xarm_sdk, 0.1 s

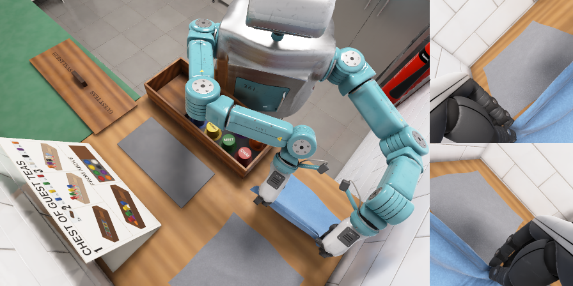R 566 80 123, -1 0 -100, 91 -41 0, 0, tips 15 44 122, 21 55 124, 3 52 123. L 651 255 115, -1 0 -100, -88 47 0, 0, tips 14 -38 125, 22 -49 125, 4 -47 124. Base. Camera 775 -49 844, -43 -8 -90, -25 97 3
right.set_servo_cartesian([566.4, 80.5, 123.1, -179.8, 0.4, 66.1])
right.set_gripper_position(0)
right.move_thumb(15.2, 44.3, 121.9)
right.move_index(20.9, 54.6, 124.2)
right.move_middle(3.3, 52.3, 123.4)
left.set_servo_cartesian([650.8, 255.0, 115.4, 179.8, -0.3, -118.2])
left.set_gripper_position(0)
left.move_thumb(14.3, -38.1, 124.5)
left.move_index(21.6, -49.1, 125.3)
left.move_middle(3.8, -47.1, 123.9)
base.move(0.0, 0.0, 0.0)

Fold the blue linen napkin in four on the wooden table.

right.set_servo_cartesian([567.8, 79.9, 147.5, -179.7, -0.1, 65.9])
right.move_thumb(20.6, 75.1, 103.9)
right.move_index(19.8, 32.4, 113.1)
right.move_middle(4.6, 43.1, 118.5)
left.set_servo_cartesian([652.7, 253.4, 139.0, 180.3, -0.1, -117.8])
left.move_thumb(20.5, -77.7, 102.0)
left.move_index(17.0, -22.5, 110.3)
left.move_middle(5.2, -36.5, 117.1)
base.move(0.1, 0.1, 0.0)
